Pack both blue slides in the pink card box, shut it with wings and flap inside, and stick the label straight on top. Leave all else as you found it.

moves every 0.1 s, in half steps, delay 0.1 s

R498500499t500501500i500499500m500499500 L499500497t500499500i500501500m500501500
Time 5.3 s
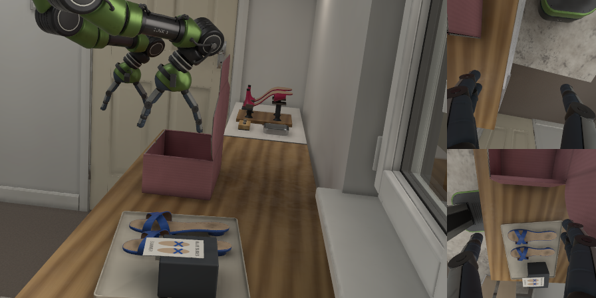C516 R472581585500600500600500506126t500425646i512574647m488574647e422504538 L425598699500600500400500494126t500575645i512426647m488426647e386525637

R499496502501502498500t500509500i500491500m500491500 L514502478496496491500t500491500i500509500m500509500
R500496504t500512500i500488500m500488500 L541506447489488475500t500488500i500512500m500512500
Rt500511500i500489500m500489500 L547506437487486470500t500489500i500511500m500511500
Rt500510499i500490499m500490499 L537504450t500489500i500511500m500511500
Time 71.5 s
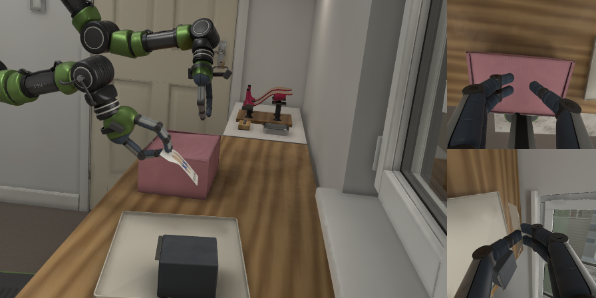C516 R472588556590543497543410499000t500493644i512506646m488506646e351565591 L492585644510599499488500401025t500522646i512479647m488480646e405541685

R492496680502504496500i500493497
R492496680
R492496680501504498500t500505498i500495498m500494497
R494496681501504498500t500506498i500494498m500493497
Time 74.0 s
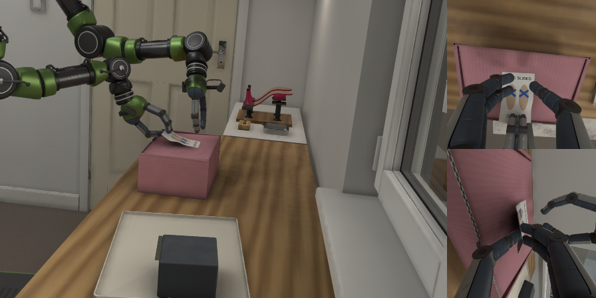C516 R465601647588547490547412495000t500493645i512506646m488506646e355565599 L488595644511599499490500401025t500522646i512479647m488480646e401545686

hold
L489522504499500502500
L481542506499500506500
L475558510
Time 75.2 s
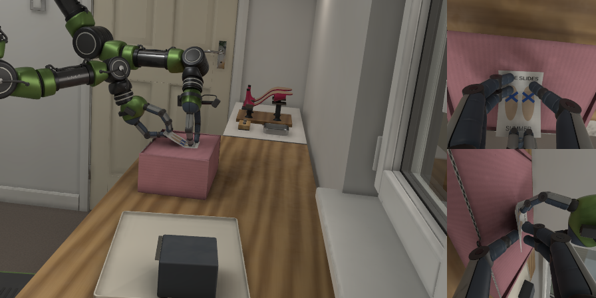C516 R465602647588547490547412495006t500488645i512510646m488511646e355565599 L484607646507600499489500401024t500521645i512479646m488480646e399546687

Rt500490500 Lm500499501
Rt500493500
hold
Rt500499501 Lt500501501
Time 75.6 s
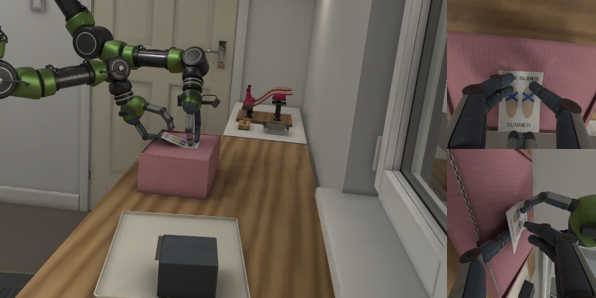C516 R465602647588547490547412495025t500476645i512517646m488518646e355565599 L484607646507600499489500401024t500521645i512480646m488480646e400546687

Rt500501501
Rt500502501 Lm500499502
Rt500503500 Lt500502501
Rt500503500
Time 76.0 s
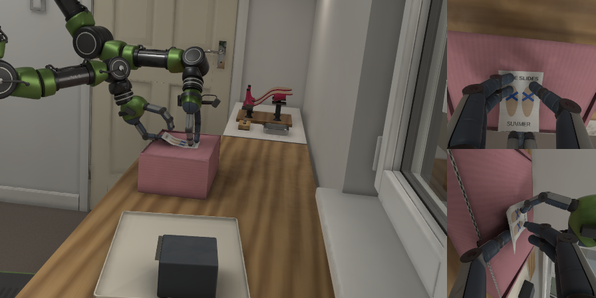C516 R465602647588547490547412495024t500476646i512518646m488518646e355565599 L484607646507600499489500401024t500521645i512480646m488480646e400546687

Rt500503500
Rt500503500
Lm500498501
R497502501 Lm500497501
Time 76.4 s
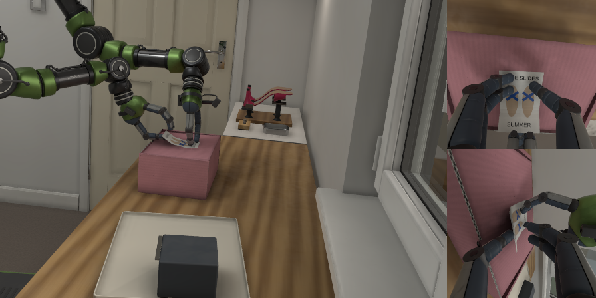C516 R465602647588547490547412495021t500480646i512518646m488518646e355565599 L484607646507600499489500401024t500522646i512480646m488481646e400546687

R486502502t500501500
R474500503
R462500503 Lm500497502
R450496502
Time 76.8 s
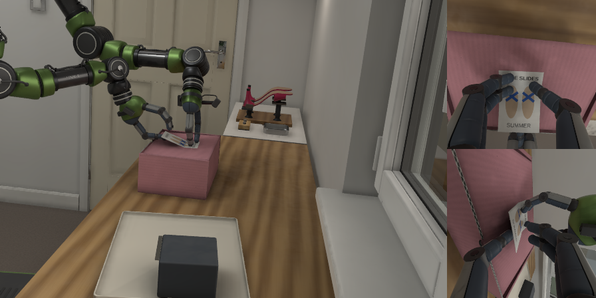C516 R463602647588546490546411495022t500479647i512518646m488518646e355565598 L484607646506600499489500401024t500521645i512480646m488480646e400546687

R429488494t500503498
R411478485 Lm500496502
R397470473 Lt500502501m500495502
R399468465
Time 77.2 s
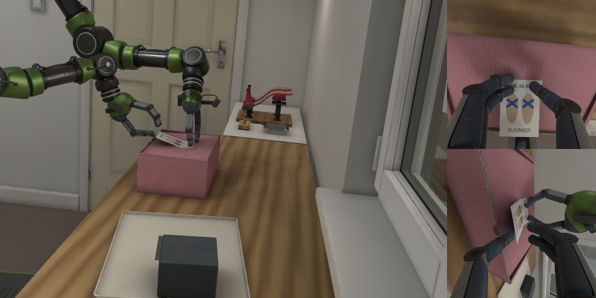C516 R453599646588547491546412495019t500482645i512518646m488518646e349565594 L484607646507600499489500401024t500521645i512480646m488481646e400546687

R425476471t500499500 Lm500495502
Lm500494502
R483496494
Lt500503501
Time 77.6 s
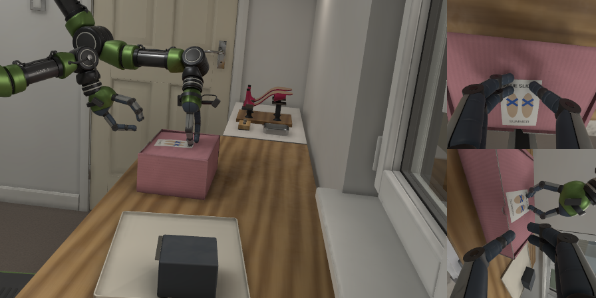C516 R442595642588547491547412495020t500481645i512518646m488518646e341565586 L484607646507600499489500401024t500521645i512480646m488481646e400546687

Lm500494502
hold
Lm500493502
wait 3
R502504501 Lt500504501m500493502
Lm500492502
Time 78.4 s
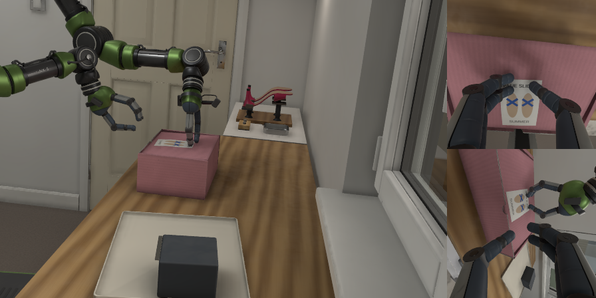C516 R441595642588547490547412495020t500481645i512518646m488518646e340565585 L484607646507600499489500401024t500521645i512480646m488481646e400546687

hold
hold
hold
L480514504
L462514503m500491502
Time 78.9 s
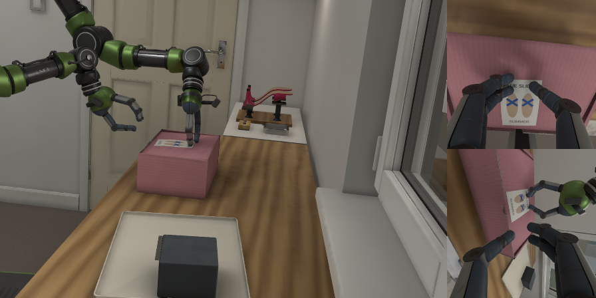C516 R442596642588547490547412495020t500481645i512518646m488518646e340565585 L484607646507600499489500401024t500521645i512480646m488480646e400546687

L445514506t500504501m500491503
L435516505
L432516506m500495502
L432516506t500496499i500503500m500501500
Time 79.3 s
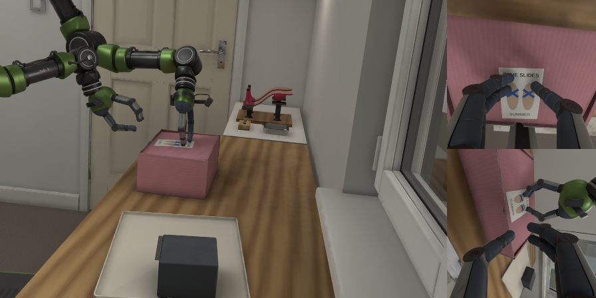C516 R442596642588547491547412495020t500481645i512518646m488518646e340565585 L478607646507600499489500401029t500524646i512480646m488477647e394550688

L432516506t500490497i500506498m500507498
L435516505t500485495i500509497m500511497
L435512505
L439510505t500497499i500502500m500503500
